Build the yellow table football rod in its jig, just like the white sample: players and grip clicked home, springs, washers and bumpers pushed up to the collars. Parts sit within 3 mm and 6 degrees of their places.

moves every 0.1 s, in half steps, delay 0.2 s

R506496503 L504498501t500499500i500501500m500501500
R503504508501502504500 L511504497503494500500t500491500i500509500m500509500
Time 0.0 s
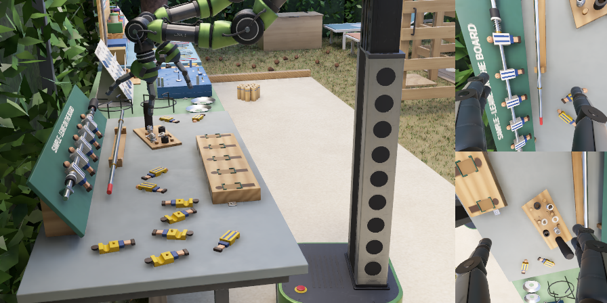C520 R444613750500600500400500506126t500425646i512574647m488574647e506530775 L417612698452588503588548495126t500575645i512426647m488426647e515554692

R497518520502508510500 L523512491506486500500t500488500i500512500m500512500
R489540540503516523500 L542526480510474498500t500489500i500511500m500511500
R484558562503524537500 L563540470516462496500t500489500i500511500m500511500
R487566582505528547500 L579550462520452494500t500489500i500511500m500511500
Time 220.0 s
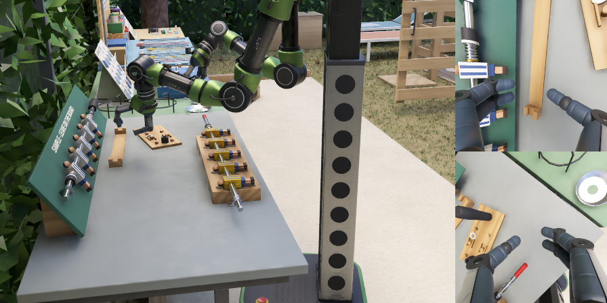C520 R460626810465593512558512581033t500474645i512524647m488525646e557611776 L408643718442580513581558507047t500532632i512469633m488468634e506604681

L509500573458612503500i500501500m500501500
L515500571456612499500t500499500
L519498566453610496500
L525496566452610495500
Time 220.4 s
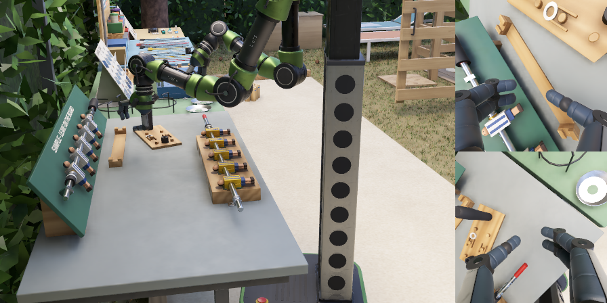C520 R460626810465593512558512581033t500474645i512524647m488525646e557611776 L408643731449580530562559449042t500530629i512471631m488471631e502601687

L529496565450610491500
L532496565450608491500
L533498563449608489500
L533504563450608491500
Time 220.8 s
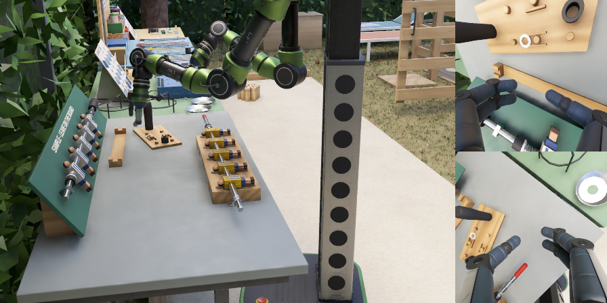C520 R460626810465593512558512581033t500474645i512524647m488525646e557611776 L411643743474591533512537408040t500529629i512472631m488472631e497597696

L533514563450608491500
L533528560453602491500
L526544545465578493500
L519556527479550496500
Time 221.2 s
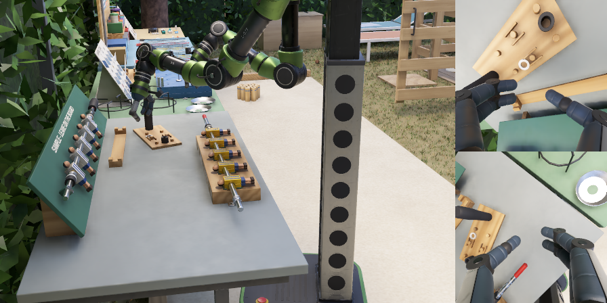C520 R460626810465593512558512581033t500474645i512524647m488525646e557611776 L416644752492598518464514408040t500529629i512472631m488472631e494591706

L510552513490524499500
L506540503
L503524500
hold
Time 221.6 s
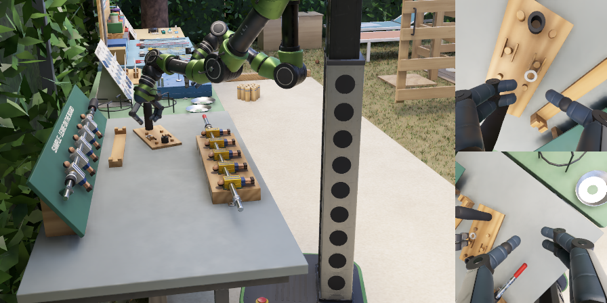C520 R460626810464593512558512581033t500474645i512524647m488525646e557611776 L420652759501600500429501429040t500529629i512472631m488472631e495588712

hold
hold
hold
hold
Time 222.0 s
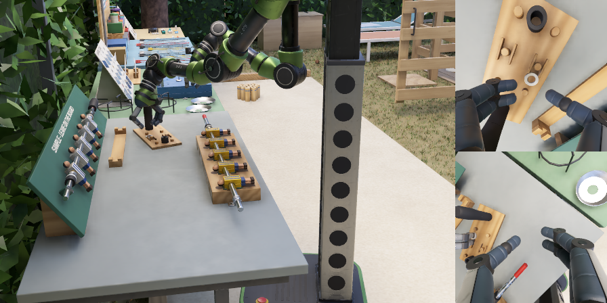C520 R460626810464593512558512581033t500474645i512524647m488525646e557611776 L420655759500600500428500430040t500529629i512472631m488472631e494588712

hold
L501498496
hold
L500496494
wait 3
L504512499
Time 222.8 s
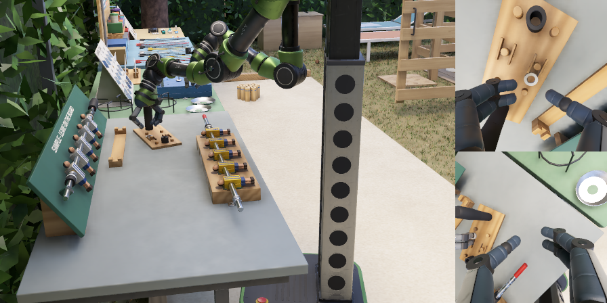C520 R460626810464593512558512581033t500474645i512524647m488525646e557611776 L420655759500600500428500430040t500529629i512472631m488472631e495588712

L504526499500502500500t500498499i500502499m500502499
L506536500t500498500i500502500m500502500
L504538499t500498500
L501534499t500496499i500503500m500503500
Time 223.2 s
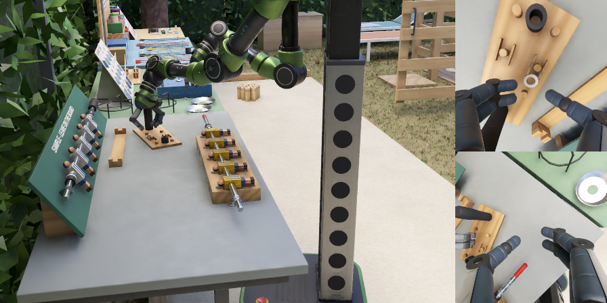C520 R460626810464593512558512581033t500474645i512524647m488525646e557611776 L420657759500600500428500430039t500528629i512473630m488473630e494588712

L501528499t500500501i500500501m500501500
L501522499i500499500
L503516497t500502501i500499500m500499500
hold
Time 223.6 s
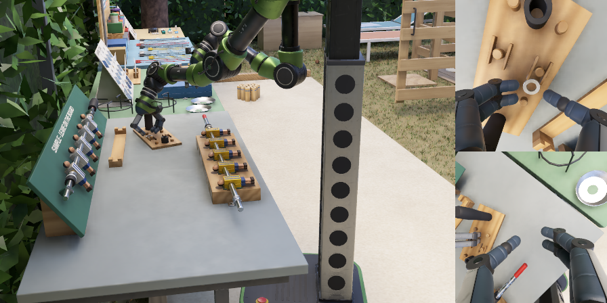C520 R460626810464593512558512581033t500474645i512524647m488525646e557611776 L420663759500600500428500431035t500526629i512475631m488475630e494587713

hold
L501500499
hold
hold
hold
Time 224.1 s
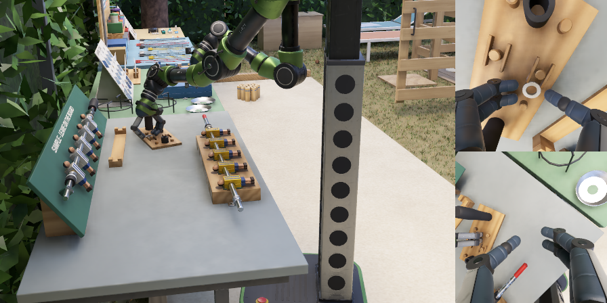C520 R460626810464593512558512581033t500474645i512524647m488525646e557611776 L420665759500600500428500431037t500528630i512474631m488474630e493587713

L501500499
L501502499
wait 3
Lt500496500i500504500m500504500
Lt500491500i500508500m500508500
Lt500497499i500502499m500502499
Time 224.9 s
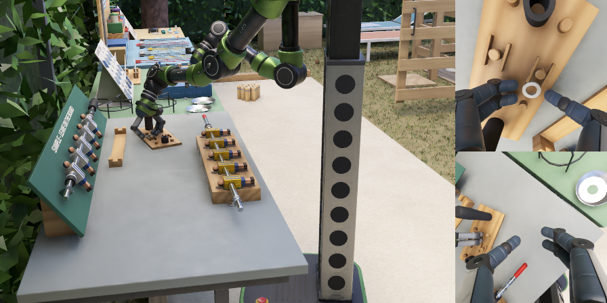C520 R460626810464593512558512581033t500474645i512524647m488525646e557611776 L420665759500600500428500431037t500528629i512474631m488474630e493586714

Lt500496499i500503499m500503499
Lt500497499i500503499m500503499
L503500497
hold
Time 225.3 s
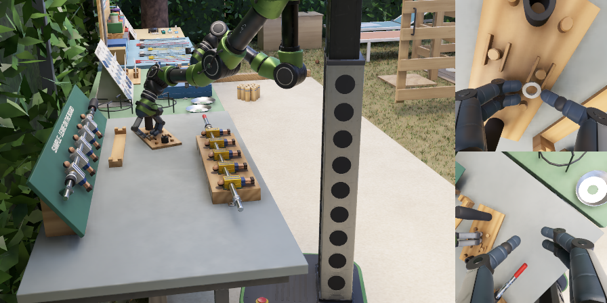C520 R460626810464593512558512581033t500474645i512524647m488525646e557611776 L420665759500600500428500431027t500522628i512479630m488478630e493586714

Lt500498500i500502500m500502500
hold
hold
L503498497t500498500i500502500m500501500
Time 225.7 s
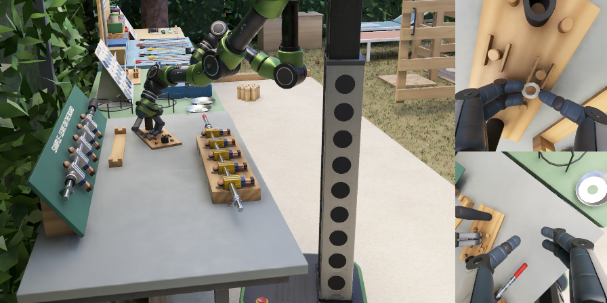C520 R460626810464593512558512581033t500474645i512524647m488525646e557611776 L420665759500600500428500431020t500519628i512482630m488482629e493586714

L503494497m500501500
L503488497i500503499
L501480499m500501500
L501476499t500498499m500502500
L501474499
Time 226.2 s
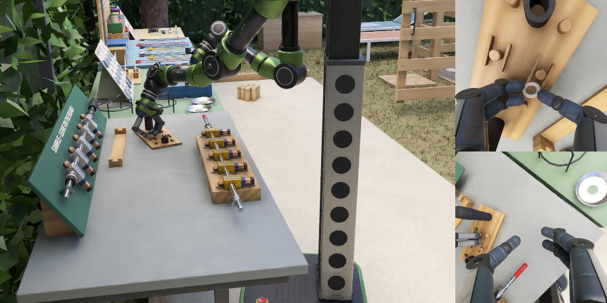C520 R460626810465593512558512581033t500474645i512524647m488525646e557611776 L420664759500600500428500431017t500517628i512483630m488483629e493587713

L503474497i500501500
L501478499t500501501i500499501m500499501
L501484499t500499501i500501501m500500501
Lt500499500i500501500m500501500
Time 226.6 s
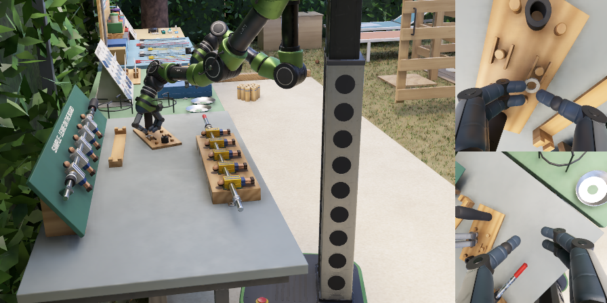C520 R460626810464593512558512581033t500474645i512524647m488525646e557611776 L420661759500600500428500431014t500516627i512485629m488485629e494588713

Lt500501500i500500501m500501500
Lt500501502m500500501
Lt500501502
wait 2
Lt500501500
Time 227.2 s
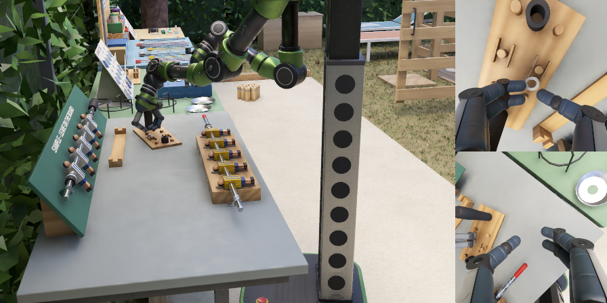C520 R460626810464593512558512581033t500474645i512524647m488525646e557611776 L420659759500600500428500431015t500516630i512484631m488485631e494588712

L503500497501500499500t500509500i500491500m500491500
L503502497504498499500t500511500i500489500m500489500
L503506497
L503508497
L501514499501500499500
L501516499
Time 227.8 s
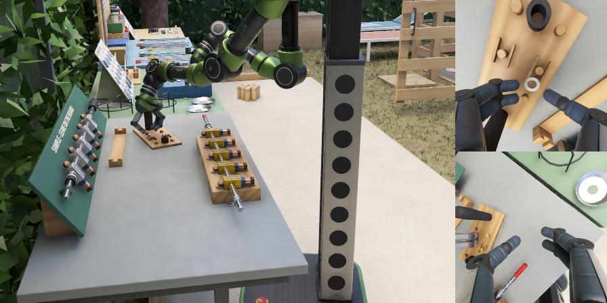C520 R460626810464593512558512581033t500474645i512524647m488525646e557611776 L421660759501600501428502430035t500527630i512475631m488475631e494588712

L501518499
L500520497
L501518496
L501514496
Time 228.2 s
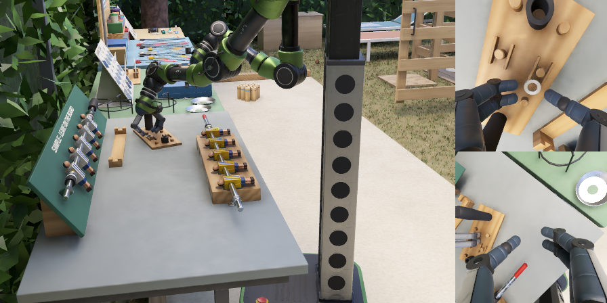C520 R460626810464593512558512581033t500474645i512524647m488525646e557611776 L421663759502600502428502430037t500527630i512474631m488474631e494587712

L503510497
L503508497
hold
hold
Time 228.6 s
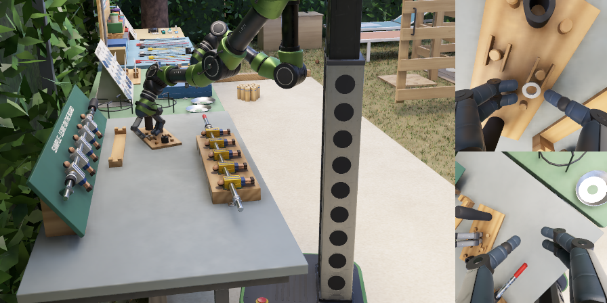C520 R460626810464593512558512581033t500474645i512524647m488525646e557611776 L420665759501600502428502430036t500527629i512474631m488474631e493587713

hold
L504502499500500500500
L504500499
L504498499499500501500t500502501
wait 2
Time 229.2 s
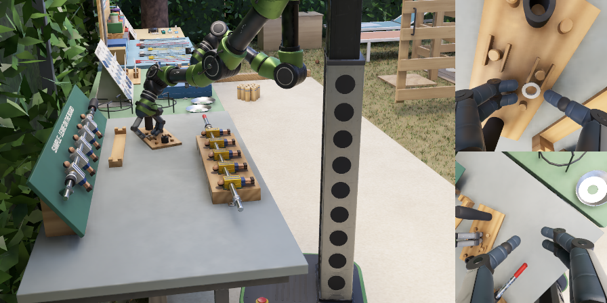C520 R460626810464593512558512581033t500474645i512524647m488525646e557611776 L420665759501600501428501430036t500527629i512474631m488474631e493587713

Lt500501501
Lt500496501i500504500m500505500
Lt500488500i500512500m500512500
Lt500498499i500502499m500502499
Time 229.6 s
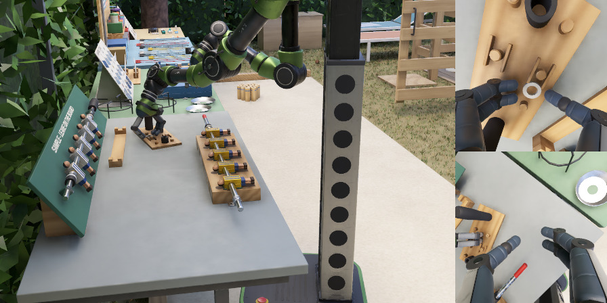C520 R460626810464593512558512581033t500474645i512524647m488525646e557611776 L420665759500600501428501430037t500528630i512474631m488474631e493587713

Lt500496498i500504499m500503499
Lt500496498i500503499m500503499
Lm500504499
L501498499
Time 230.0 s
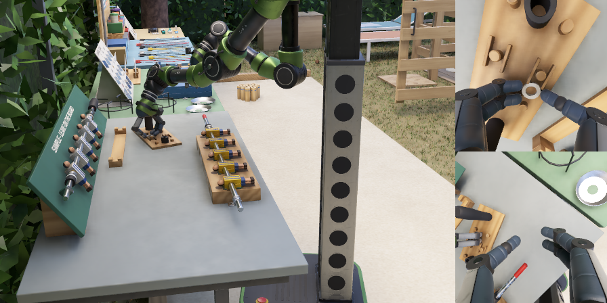C520 R460626810465593512558512581033t500474645i512524647m488525646e557611776 L421665759500600501428501430024t500521629i512480630m488480630e493587713

Li500502500m500502500
Lt500499500i500501500
Lt500500501
hold
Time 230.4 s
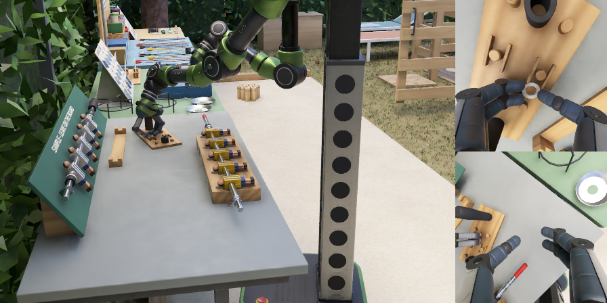C520 R460626810464593512558512581033t500474645i512524647m488525646e557611776 L420665759500600501428501430017t500518628i512483630m488484630e493587713

Lt500499500
Li500501500
hold
hold
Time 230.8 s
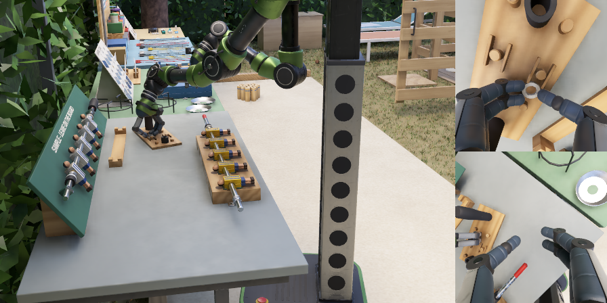C520 R460626810464593512558512581033t500474645i512524647m488525646e557611776 L420665759500600501428501430017t500518628i512483630m488484630e493587713

L503496497
L503492497i500502499
L503486497
L501480499i500501500
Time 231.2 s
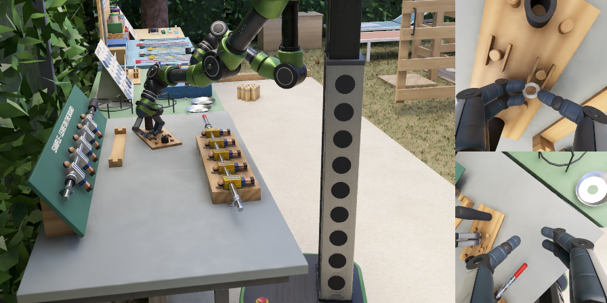C520 R460626810464593512558512581033t500474645i512524647m488525646e557611776 L420665759500600501428501430017t500517628i512483630m488484630e493587713

L501476499m500501500
L501476499t500499500
L501482499t500501501m500500501
L501486499t500499500i500502500m500501500
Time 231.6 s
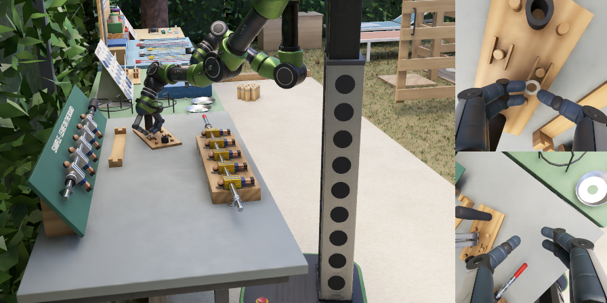C520 R460626810464593512558512581033t500474645i512524647m488525646e557611776 L421662759500600501428501430015t500517628i512484630m488485630e494588712

Lt500498499i500502499m500502499
Lt500500501i500501500m500501500
Lt500498500i500501500m500502500
Lt500501501i500500501m500500501
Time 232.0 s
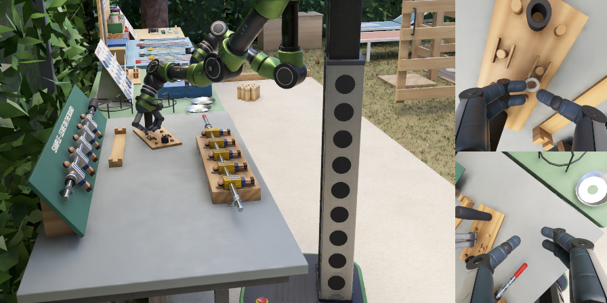C520 R460626810464593512558512581033t500474645i512524647m488525646e557611776 L421660759500600501428501430013t500516628i512486630m488486630e494588712

Lt500500501
hold
Lm500499500
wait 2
L501488499
L501476499
L503462497
L503454497
L503460497
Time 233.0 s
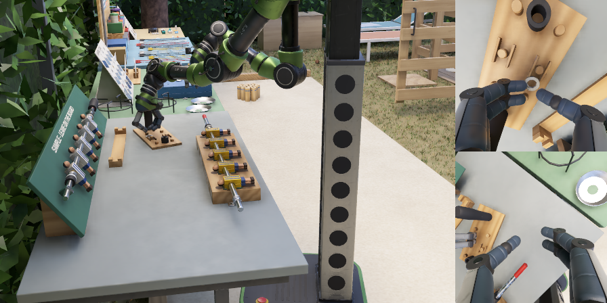C520 R460626810464593512558512581033t500474645i512524647m488525646e557611776 L421659759500600501428501430014t500516630i512485631m488485631e495588712

hold
hold
hold
hold
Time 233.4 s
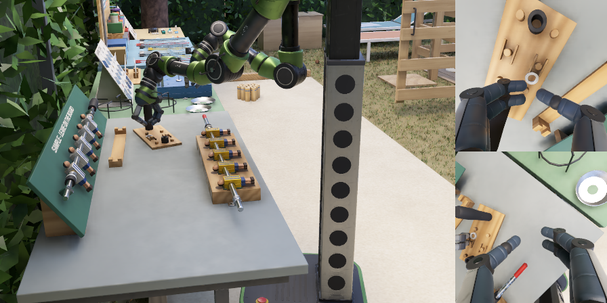C520 R460626810464593512558512581033t500474645i512524647m488525646e557611776 L421653759500600501428501430014t500516630i512485631m488485631e495589711

Lt500501501i500499501m500499501
Lt500510509i500492507m500492507
Lt500530517i500471517m500471517
Lt500544516i500453516m500453516
Lt500544507i500456508m500456508
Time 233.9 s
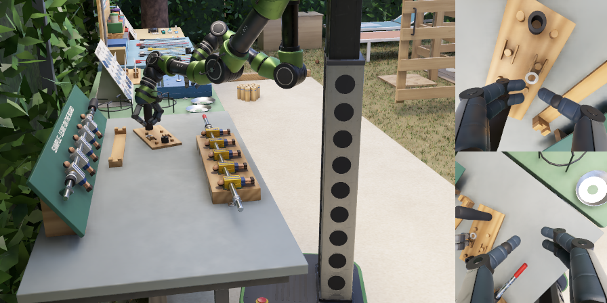C520 R460626810464593512558512581033t500474645i512524647m488525646e557611776 L421652759500600501428501430024t500522636i512481636m488481636e495589711

hold
Li500489498
Lt500508498i500491498m500491498
hold
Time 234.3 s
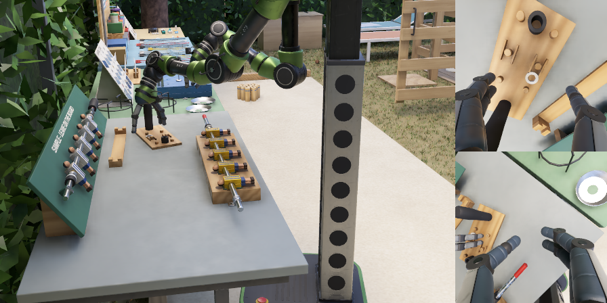C520 R460626810464593512558512581033t500474645i512524647m488525646e557611776 L421652759500600501428501430119t500569647i512433648m488433648e495589711

L501496496504496499500t500496499i500504499m500504499
L500488492511486494500t500489500i500511500m500511500
L500480486521476490500t500489500i500511500m500511500
L500472480531466486500t500490499i500510499m500510499
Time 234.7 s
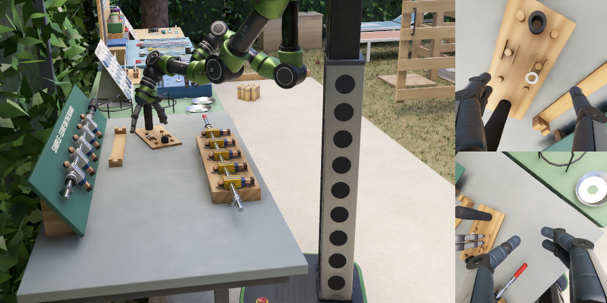C520 R460626810464593512558512581033t500474645i512524647m488525646e557611776 L421652759501600501429501430126t500573646i512428647m488429647e495589711

L500470477537460483500t500490499i500510499m500510499
L498464476542452480500t500489500i500511500m500511500
L498462479545448480500t500488500i500512500m500512500
L497460483546442478500t500488500i500512500m500512500
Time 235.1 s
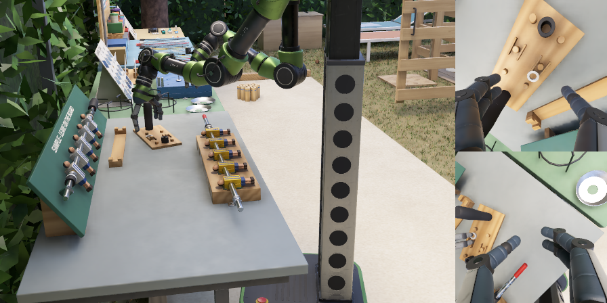C520 R460626810464593512558512581033t500474645i512524647m488525646e557611776 L420648757506598518444519420094t500557645i512445646m488445647e494591707

L497462486545440477500t500489500i500512500m500512500
L496466490544438475500t500488500i500512500m500512500
L496468493542438474500t500488500i500512500m500512500
L496472499539438474500t500488500i500512500m500512500
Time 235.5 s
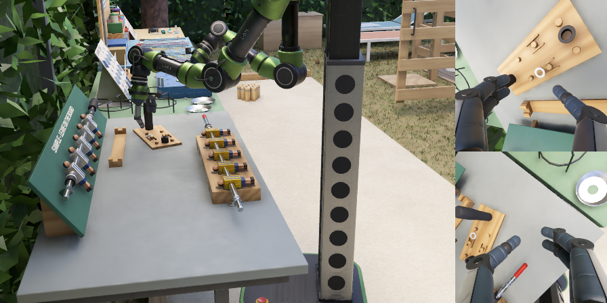C520 R460626810464593512558512581033t500474645i512524647m488525646e557611776 L420643755507589544474544414066t500543646i512459647m488460647e493593700

L497478500536438471500t500488500i500512500m500512500
L499484504535438470500t500497500i500502500m500502500
L499488504534438469500t500499500i500501500m500501500
L501492504534438466500t500498500i500501500m500502500
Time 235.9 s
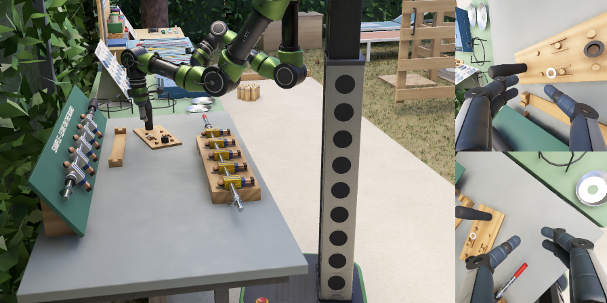C520 R460626810464593512558512581033t500474645i512524647m488525646e557611776 L419638756500577564510563423038t500528646i512473647m488474647e493595694

L504496504531438463500t500494499i500505499m500505499
L506500503531440460500t500496500i500504500m500504500
L507504501531442457500t500497499i500503499m500503499
L509508503532442456500t500499500i500500501m500501500
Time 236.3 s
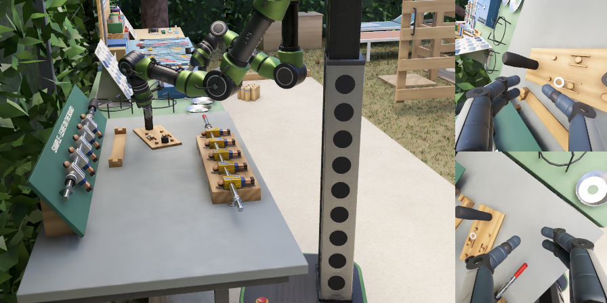C520 R460626810464593512558512581033t500474645i512524647m488525646e557611776 L418637757490566575546570445033t500525645i512475646m488476646e494597690

L508510500532444453500i500501500
L510512501532446453500t500501500
L510514501533446454500
L511520500536448454500
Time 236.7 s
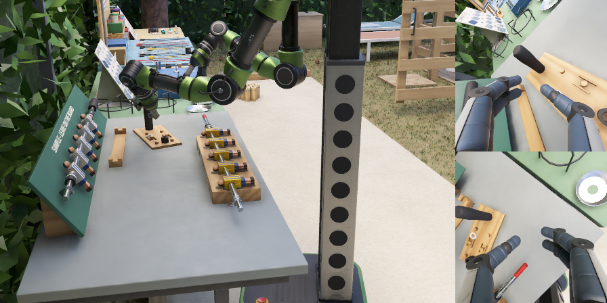C520 R460626810464593512558512581033t500474645i512524647m488525646e557611776 L419638758480556580575562475030t500524645i512477647m488477646e497600686

L511524500538448456500
L513530498538452459500
L510534498534458466500
L508540500524470476500
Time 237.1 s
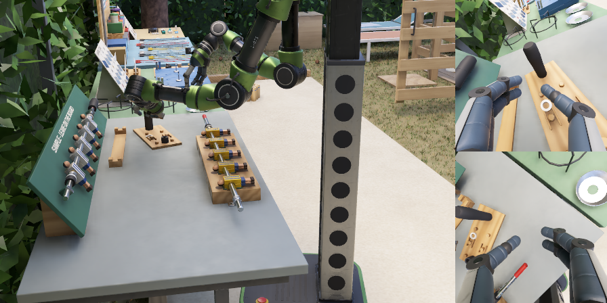C520 R460626810464593512558512581033t500474645i512524647m488525646e557611776 L420641758469547583590542510030t500524645i512477646m488477646e502603682

L506544497
L503540497506492494500
L503536497
L503528500501498499500
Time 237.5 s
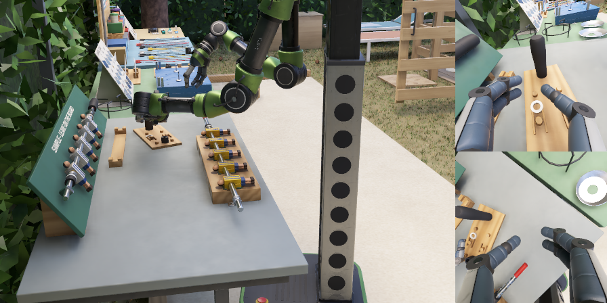C520 R460626810464593512558512581033t500474645i512524647m488525646e557611776 L421647758462541583592528529030t500525645i512477646m488477646e507605680

L503520500
hold
L501504499
hold
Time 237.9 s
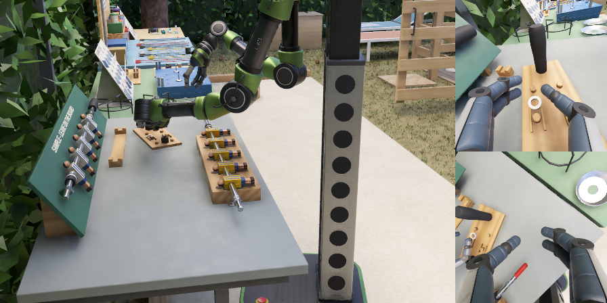C520 R460626810464593512558512581033t500474645i512524647m488525646e557611776 L421652758461541582592527530030t500525645i512477646m488477646e507605680

hold
hold
L501512499
L501526499501500501500
L501534499
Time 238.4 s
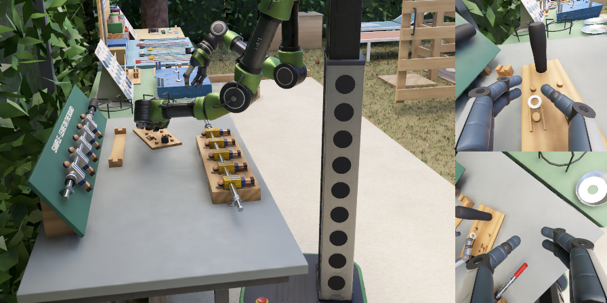C520 R460626810465593512558512581033t500474645i512524647m488525646e557611776 L421653758461541582592526530030t500525645i512477646m488477646e507605680

L501536499
L501530499
L503524500
L503516500
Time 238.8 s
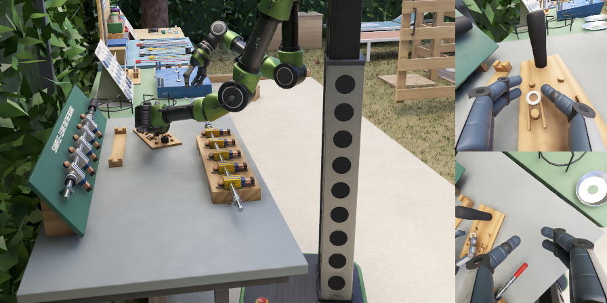C520 R460626810465593512558512581033t500474645i512524647m488525646e557611776 L421658758461540583591527530030t500525645i512477646m488477646e505604680

L503512500
hold
hold
Lt500500501
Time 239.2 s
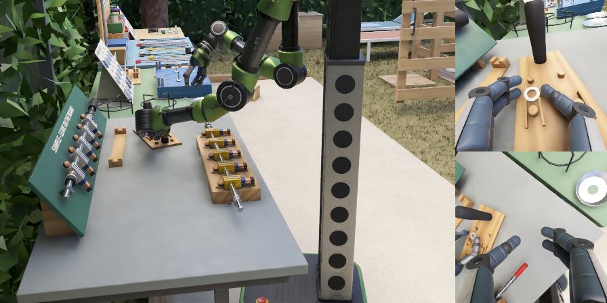C520 R460626810464593512558512581033t500474645i512524647m488525646e557611776 L421660758461540583591527530030t500524645i512477646m488477646e504604681

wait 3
L500502497
L500500497t500496500i500504500m500503500
Lt500495500m500504500
Lt500495500i500504500m500504500
Lt500499500i500501500m500501500
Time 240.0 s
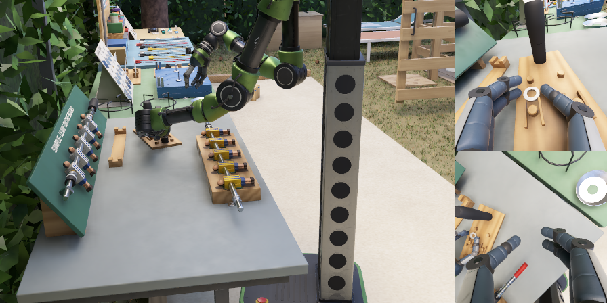C520 R460626810464593512558512581033t500474645i512524647m488525646e557611776 L421660758461540583592527530028t500523646i512478646m488478646e504603681

Lt500496498i500503499m500503499
Lt500494498i500504499m500504499
Lt500497499i500502500m500502500
hold
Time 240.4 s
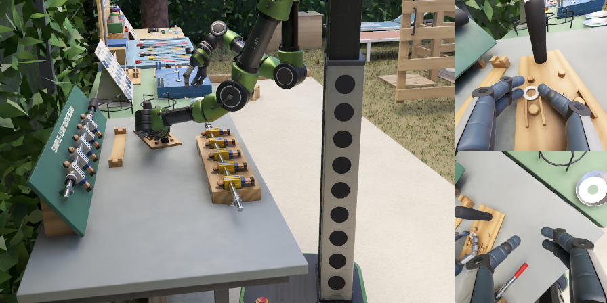C520 R460626810465593512558512581033t500474645i512524647m488525646e557611776 L421661758461540583591527530020t500519645i512481646m488481646e504604681

Lm500502500
Lt500499500i500501500
hold
Lt500498500
Li500501500m500503499
hold
hold
L501500501
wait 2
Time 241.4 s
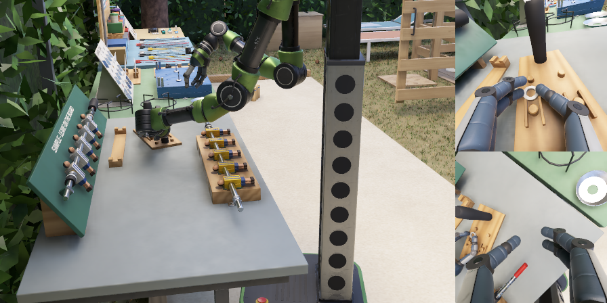C520 R460626810464593512558512581033t500474645i512524647m488525646e557611776 L421661758461540583591527530016t500516645i512485646m488482646e504604681

Lm500502500
Lt500500501i500499500
Lt500501500m500501500
hold
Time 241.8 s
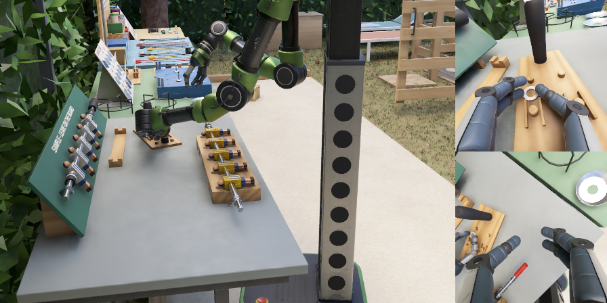C520 R460626810464593512558512581033t500474645i512524647m488525646e557611776 L421661758461540583591527530015t500515645i512485646m488482647e504603681

hold
L501482499t500501500i500499500
L501462499499498499500t500505501i500496501m500498500
L500440500493482493500t500509501i500492501m500494500
L499428499486462486500t500509500i500492500m500493500
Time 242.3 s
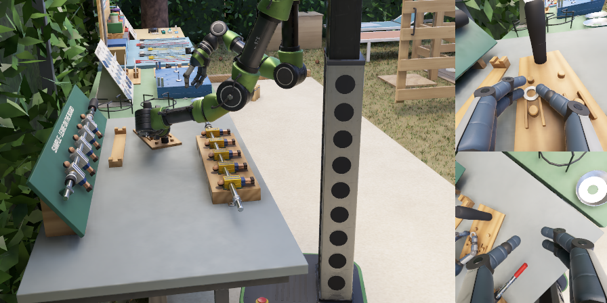C520 R460626810465593512558512581033t500474645i512524647m488525646e557611776 L421660758461541583592527530017t500516645i512484646m488482647e504604681

L501434499480440478500t500506500
L501446496476424473500
L501462496476414471500i500499500
L500470494477410469500
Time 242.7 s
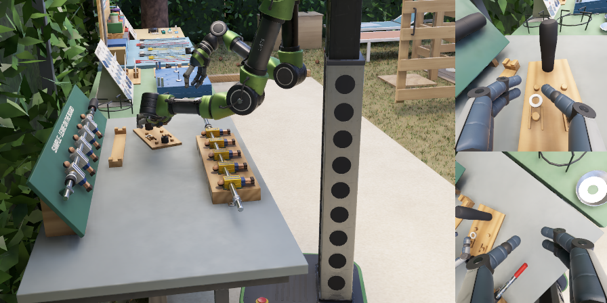C520 R460626810465593512558512581033t500474645i512524647m488525646e557611776 L420650758449551569585523547033t500526645i512476646m488476647e512607679

L500476494480412466500
L500478494480414463500
L503482494480416458500
L501484496477414449500
